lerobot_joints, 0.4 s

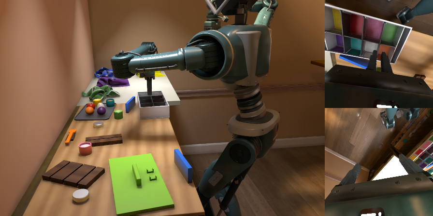R joints -1 121 29 125 -50 92 -136, 296 -293 1160, 0 0 -100, 0 100 0, 110. L joints 82 35 -82 109 -95 96 -64, 421 113 964, 0 0 -100, -69 72 0, 13. Torso joints 403. Base. Camera -429 1154 1332, 57 -76 -32, -81 -59 -2
{"right_j1.pos": -1.0, "right_j2.pos": 120.7, "right_j3.pos": 29.0, "right_j4.pos": 125.0, "right_j5.pos": -49.5, "right_j6.pos": 92.1, "right_j7.pos": -135.8, "right_grip.pos": 100, "left_j1.pos": 82.3, "left_j2.pos": 35.3, "left_j3.pos": -81.9, "left_j4.pos": 108.7, "left_j5.pos": -95.0, "left_j6.pos": 95.5, "left_j7.pos": -63.7, "left_grip.pos": 12, "t1.pos": 402.8, "forward.pos": 0.0, "left.pos": 0.0, "turn_left.pos": 0.0}

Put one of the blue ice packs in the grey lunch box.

{"right_j1.pos": -1.0, "right_j2.pos": 120.7, "right_j3.pos": 29.1, "right_j4.pos": 125.0, "right_j5.pos": -49.5, "right_j6.pos": 92.1, "right_j7.pos": -135.8, "right_grip.pos": 100, "left_j1.pos": 82.3, "left_j2.pos": 35.4, "left_j3.pos": -81.9, "left_j4.pos": 108.7, "left_j5.pos": -95.0, "left_j6.pos": 95.5, "left_j7.pos": -63.7, "left_grip.pos": 12, "t1.pos": 402.8, "forward.pos": 5.9, "left.pos": -12.6, "turn_left.pos": 5.8}
